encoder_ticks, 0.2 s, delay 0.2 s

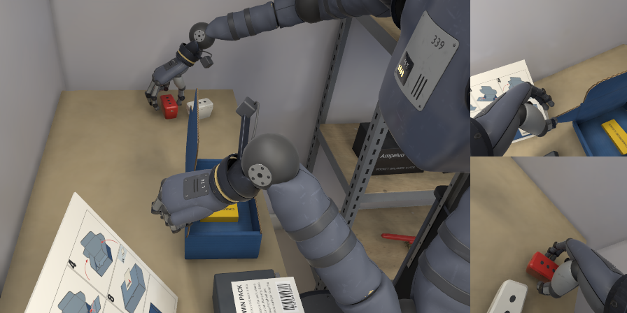R joints 32 60 -49 62 96 -35 -40, 552 -502 32, 0 -2 -100, 94 33 0, 53, tips 15 13 124, 24 80 125, 6 81 125, -10 40 66, -21 39 59. L joints 13 14 -19 127 18 -91 41, 475 94 205, 2 -38 -92, -100 -6 0, 22, tips 15 -28 124, 24 -65 125, 6 -66 126, -10 -40 66, -21 -39 60. Torso joints 792. Base. Camera 457 594 723, -9 -78 -63, -100 4 8
2414,2734,1491,2754,3145,1645,1597,53,15,13,124,24,80,125,6,81,125,-10,40,66,-21,39,59,2193,2211,1832,3497,2250,1017,2518,22,15,-28,124,24,-65,125,6,-66,126,-10,-40,66,-21,-39,60,792,0,0,2048

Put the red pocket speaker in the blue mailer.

2414,2734,1491,2754,3144,1645,1597,39,15,19,124,24,72,125,6,72,125,-10,40,66,-21,39,59,2193,2211,1832,3497,2250,1017,2518,22,15,-28,124,24,-65,125,6,-66,126,-11,-40,66,-21,-39,60,792,0,0,2048
